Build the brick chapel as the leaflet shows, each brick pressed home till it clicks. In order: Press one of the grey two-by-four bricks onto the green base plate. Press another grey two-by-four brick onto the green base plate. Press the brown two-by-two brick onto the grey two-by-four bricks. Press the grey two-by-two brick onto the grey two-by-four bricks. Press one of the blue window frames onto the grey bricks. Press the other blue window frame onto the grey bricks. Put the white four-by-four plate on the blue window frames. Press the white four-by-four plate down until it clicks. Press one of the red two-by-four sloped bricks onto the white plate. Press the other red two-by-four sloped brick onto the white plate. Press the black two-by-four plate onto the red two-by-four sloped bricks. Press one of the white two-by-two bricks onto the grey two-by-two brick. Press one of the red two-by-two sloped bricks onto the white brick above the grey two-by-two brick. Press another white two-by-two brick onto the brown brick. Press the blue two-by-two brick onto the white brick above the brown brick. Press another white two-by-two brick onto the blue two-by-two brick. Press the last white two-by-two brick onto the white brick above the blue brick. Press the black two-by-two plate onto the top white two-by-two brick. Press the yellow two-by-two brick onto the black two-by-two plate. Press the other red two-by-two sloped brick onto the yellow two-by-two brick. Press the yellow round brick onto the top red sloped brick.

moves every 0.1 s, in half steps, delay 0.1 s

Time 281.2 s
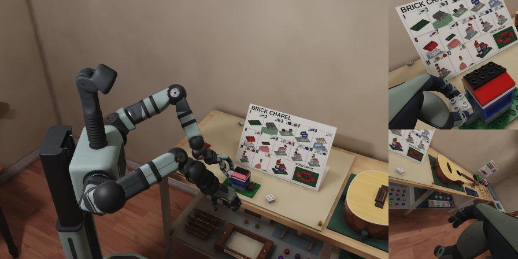C536 R520754488499600500600501509045t512510604i519568605m505568605r492534555e437705453 L534820606542587474447500415026t513481604i520443605m506443605r491464547e475728629

hold
hold
L504504499498498500500
L510508498496496499500
L511510496
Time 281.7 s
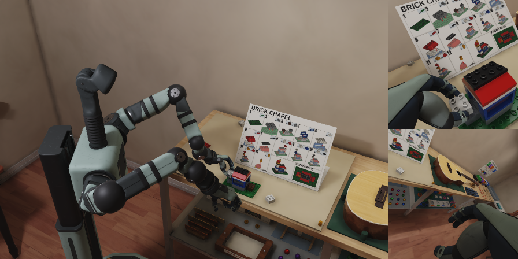C536 R520754488499600500600501509045t512510604i519568605m505568605r492534555e437705453 L535820606543586473448499415026t513481604i520443605m506443605r491464547e476729629

L507510495
L502508498
L500504500
L498504502
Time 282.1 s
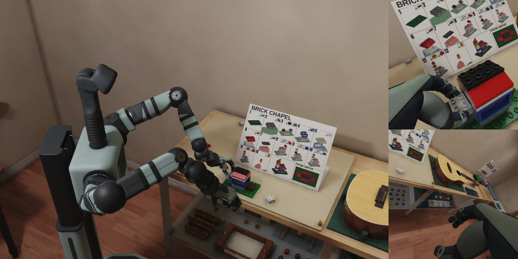C536 R520754488499600500600501509045t512510604i519568605m505568605r492534555e437705453 L537823605543586473449499414026t513481604i520443605m506443605r491464547e477731628

L498504502t504470488
L498504502
hold
hold
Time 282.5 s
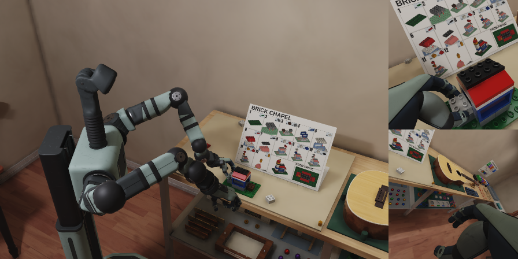C536 R520754488499600500600501509045t512510604i519568605m505568605r492534555e437705453 L537823605543586473449499414026t513481604i520443605m506442605r491464547e477731628

L498498502
L498494502500500498500
hold
L498498500
L498502500
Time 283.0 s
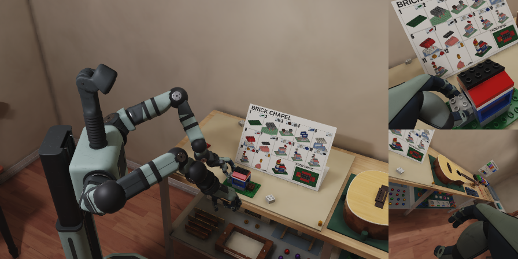C536 R520754488499600500600501509045t512510604i519568605m505568605r492534555e437705454 L537823605544586473449500414026t513481604i520442605m506442605r491464547e477731627

L498504502
L498504502
hold
hold
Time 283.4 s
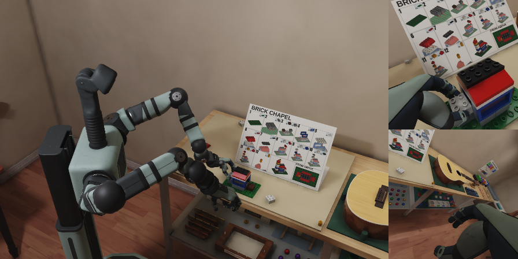C536 R520754488499600500600501509045t512510604i519568605m505568605r492534555e437705453 L537823605544586473449500414026t513481604i520442605m506442605r491464547e477731627

L498506502
L496510501
L495512503
L495516503
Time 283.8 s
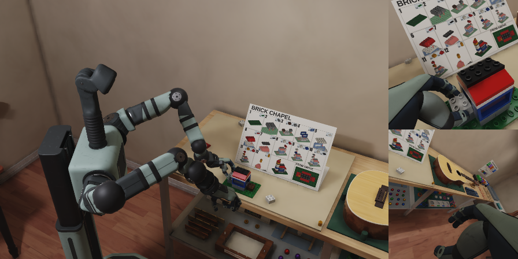C536 R520754488499600500600501509045t512510604i519568605m505568605r492534555e437705453 L537824605544586473448500414026t514480604i520442605m506442605r491464547e477732627

L495516503
L495516503
L495516503
L495516503
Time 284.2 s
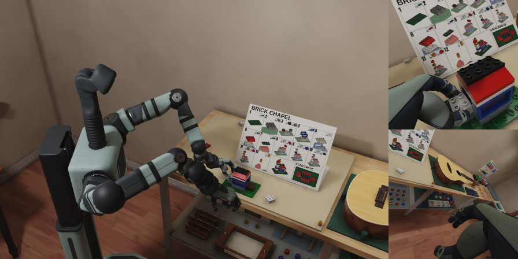C536 R520754488499600500600501509045t512510604i519568605m505568605r492534555e437705454 L537825605545585473448500414026t514481604i520443605m506443605r491464547e477732627

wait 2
L498506502500500502500t501484496i499508498m499508498
L500500502500500500500t499500500i500501500m500501500
L500498502t500501500i500499500m500499500
hold
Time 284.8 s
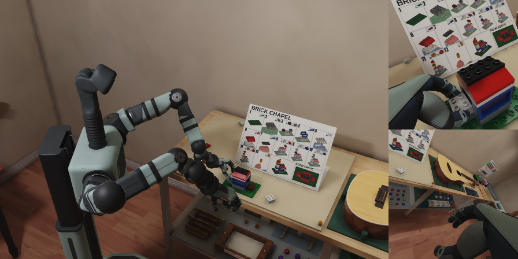C536 R521754488499600500600501509045t512510604i519568605m505568605r492534555e437705454 L537824605545585473448500414028t514483604i521442605m506442605r491464547e477732627

Lt501499500i500499500m500499500
L496496501t501500500i500498500m500499500
L491486507t500504500i500495500m500495500
L484476514t499507500i500492500m500490500r500501504
